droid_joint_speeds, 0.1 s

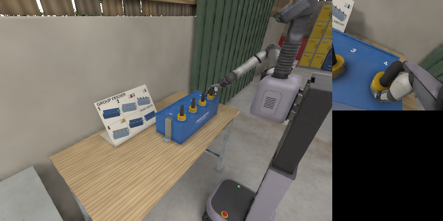R joints 151 57 3 127 39 25 -62, 465 -210 174, 10 37 -92, 96 -29 -1, 45, tips 12 8 105, 21 66 105, 5 67 105, -9 37 47. Torso joints 805. Base. Camera -23 900 713, 56 -66 -50, -76 -65 0

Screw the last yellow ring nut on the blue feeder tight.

[-0.85, -0.55, 1.03, 0.17, 0.49, 1.85, 1.92, 0.62, 0.000, 0.000, 0.000, 0.000, 0.000, 0.000, 0.000, 0.000, 0.000, 0.000, 0.000, 0.000, 0.000, 0.000, 0.000, 0.00]
